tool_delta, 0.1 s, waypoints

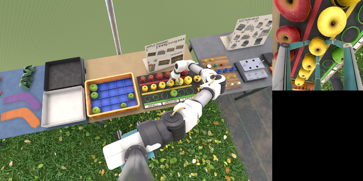R 340 1205 541, -4 100 -9, 10 -8 -99, 57, tips 0 -36 198, 31 17 199, -30 17 199. Base. Camera 1253, -1 93 36, 100 1 0

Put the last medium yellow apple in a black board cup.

R500500500500500500501t500500500i501501500m499501500 B500500500
